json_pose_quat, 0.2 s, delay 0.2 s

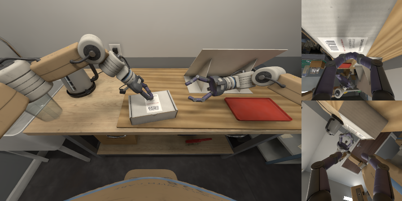R 443 -181 167, -7 98 -19, -83 -16 -53, 49, tips 0 -33 146, 0 33 147. L 457 -4 115, 11 -59 -80, 98 18 0, 0, tips 0 7 142, 0 -3 143. Base. Head 0 48. Camera 100 -2 483, 66 0 -75, 0 -100 0
{"right": {"position": [0.443, -0.181, 0.167], "rotation": [0.548, -0.690, 0.345, 0.324], "gripper": 0.049, "thumb": [0.000, -0.033, 0.146], "index": [0.000, 0.033, 0.147]}, "left": {"position": [0.457, -0.004, 0.115], "rotation": [0.246, 0.606, 0.729, -0.203], "gripper": 0.000, "thumb": [0.000, 0.007, 0.142], "index": [0.000, -0.003, 0.143]}, "base": [0.000, 0.000, 0.000], "head": [0.002, 0.839]}

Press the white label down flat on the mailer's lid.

{"right": {"gripper": 0.050, "index": [0.000, 0.033, 0.146]}, "left": {"gripper": 0.003, "thumb": [0.000, 0.013, 0.143], "index": [0.000, -0.007, 0.145]}, "head": [0.003, 0.837]}
